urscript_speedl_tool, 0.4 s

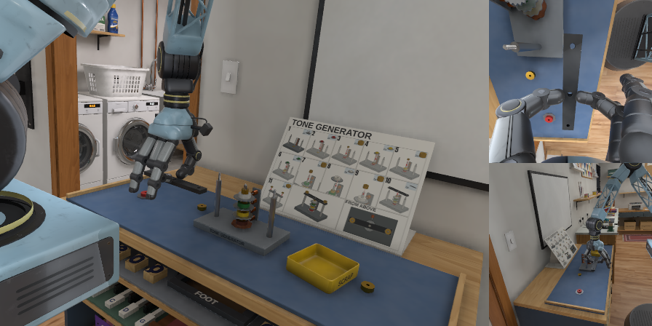R -145 284 844, 1 100 0, -58 1 -82, 18, tips 0 -22 158, 30 97 176, 0 19 160, -30 94 177. Camera 411, 2 26 97, 100 -9 0

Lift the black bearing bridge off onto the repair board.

speedl(in_tool([-0.155, 0.084, 0.103, 0.01, -0.01, -0.02]), a=5)
rq_move(249)
set_thumb([0.000, 0.000, 0.000])
set_index([0.000, 0.000, 0.000])
set_middle([0.000, 0.000, 0.000])
set_ring([0.000, 0.000, 0.000])
